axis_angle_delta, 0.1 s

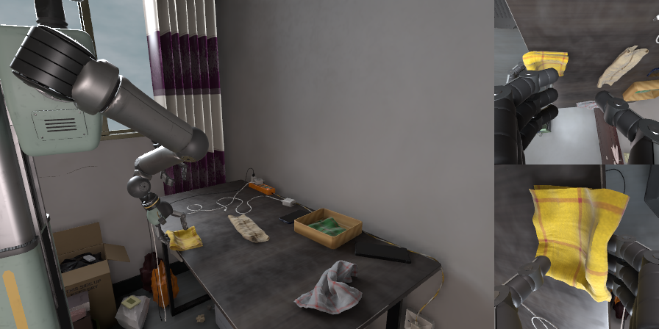R 313 97 771, 46 3 -89, -88 -3 -47, 52, tips 0 -38 145, 23 30 147, 0 32 147, -23 30 147. L 379 305 922, 17 -60 -78, 98 10 14, 40, tips 0 30 145, 23 -28 146, 0 -28 147, -23 -27 147. Base. Camera 147 -872 1255, 43 87 -23, 89 -45 -4

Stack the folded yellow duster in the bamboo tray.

right position: -0.2 0.0 -0.2; gripper: 4.2; thumb: 0.0 0.5 0.0; index: 0.0 -0.5 0.0; middle: 0.0 -0.6 0.0; ring: 0.0 -0.5 0.0
left position: 0.0 0.0 0.0; gripper: 4.0; thumb: 0.0 0.0 0.0; index: 0.0 0.0 0.0; middle: 0.0 0.0 0.0; ring: 0.0 0.0 0.0
base: 0.0 0.0 0.0
